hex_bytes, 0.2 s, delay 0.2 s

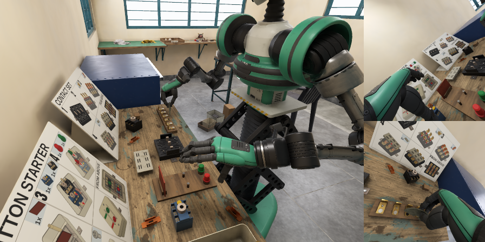R -54 409 867, 1 100 4, -100 0 8, 0, tips 15 41 123, 24 52 125, 5 54 124, -10 43 57, -22 41 52. L 64 346 366, -53 84 14, 81 54 -22, 96, tips 15 12 123, 21 -106 124, 4 -106 125, -13 -107 122, -28 -104 102. Base. Camera 504, 1 50 86, 100 -2 0

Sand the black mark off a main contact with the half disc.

82D80187C74781088DFFA800800800800800800800800800800800800800800800800800800800800800000800800800800800800800800800800800800800800800800800800
